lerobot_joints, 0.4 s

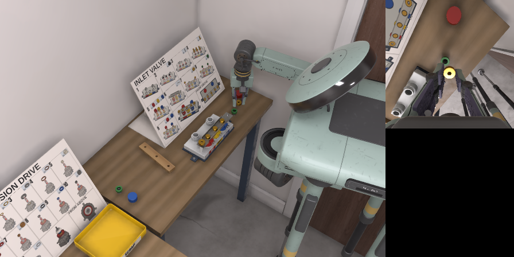R joints 117 100 -76 116 -75 97 -108, 450 -357 850, 0 0 -100, -94 -33 0, 22. Torso joints 550. Base. Camera 175 967 2178, 22 -63 -75, -94 -35 2
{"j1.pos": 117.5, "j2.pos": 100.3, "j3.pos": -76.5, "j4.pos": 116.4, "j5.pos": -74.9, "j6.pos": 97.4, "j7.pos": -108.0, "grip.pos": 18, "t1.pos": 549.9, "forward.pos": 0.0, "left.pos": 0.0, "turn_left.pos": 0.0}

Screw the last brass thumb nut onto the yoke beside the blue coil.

{"j1.pos": 115.3, "j2.pos": 102.1, "j3.pos": -72.6, "j4.pos": 121.1, "j5.pos": -70.6, "j6.pos": 98.2, "j7.pos": -141.5, "grip.pos": 9, "t1.pos": 549.9, "forward.pos": -0.1, "left.pos": -0.1, "turn_left.pos": 0.0}
